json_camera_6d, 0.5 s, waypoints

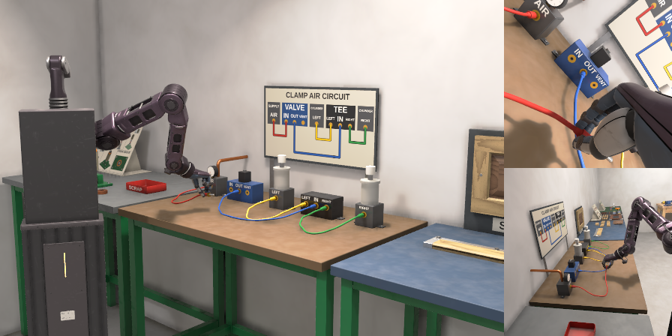R -184 99 2360, 30 93 21, 69 -37 62, 7, tips 12 28 105, 19 47 105, 7 49 106, -9 36 47, -18 35 43. Base. Camera 549, 0 -99 -16
{"arm": {"position": [-0.184, 0.099, 2.360], "rotation": [-0.658, 0.039, 0.752, 0.691, -0.367, 0.623], "gripper": 0.007, "thumb": [0.012, 0.028, 0.105], "index": [0.019, 0.047, 0.105], "middle": [0.007, 0.049, 0.106], "ring": [-0.009, 0.036, 0.047], "little": [-0.018, 0.035, 0.043]}, "base": [0.000, 0.000, 0.000]}

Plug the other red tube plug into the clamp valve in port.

{"arm": {"position": [-0.177, 0.087, 2.388], "rotation": [-0.914, 0.170, 0.367, 0.323, -0.239, 0.916], "gripper": 0.000, "thumb": [0.016, 0.055, 0.094], "index": [0.018, 0.035, 0.101], "middle": [0.004, 0.034, 0.099], "ring": [-0.009, 0.036, 0.047], "little": [-0.018, 0.035, 0.044]}, "base": [0.000, 0.000, 0.000]}
